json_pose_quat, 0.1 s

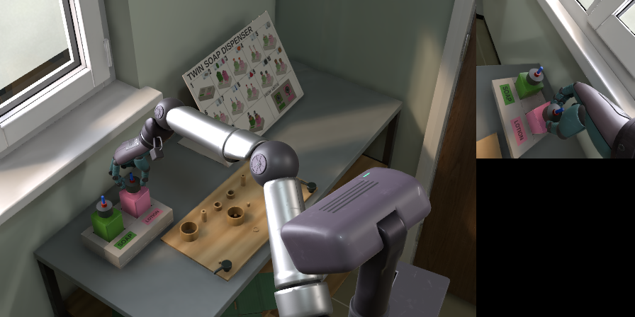R 662 -287 140, -1 0 -100, 89 45 -1, 32, tips 15 22 124, 24 70 125, 6 69 125, -10 40 61, -21 40 55. Base. Camera -155 716 1354, 34 -66 -67, -89 -45 -1
{"arm": {"position": [0.662, -0.287, 0.140], "rotation": [0.003, -0.525, -0.851, 0.001], "gripper": 0.032, "thumb": [0.015, 0.022, 0.124], "index": [0.024, 0.070, 0.125], "middle": [0.006, 0.069, 0.125], "ring": [-0.010, 0.040, 0.061], "little": [-0.021, 0.040, 0.055]}, "base": [0.000, 0.000, 0.000]}

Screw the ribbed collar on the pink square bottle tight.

{"arm": {"position": [0.661, -0.287, 0.136], "rotation": [0.004, -0.678, -0.735, 0.001], "gripper": 0.017, "thumb": [0.017, 0.041, 0.120], "index": [0.023, 0.061, 0.124], "middle": [0.006, 0.062, 0.123], "ring": [-0.010, 0.040, 0.058], "little": [-0.021, 0.041, 0.054]}}
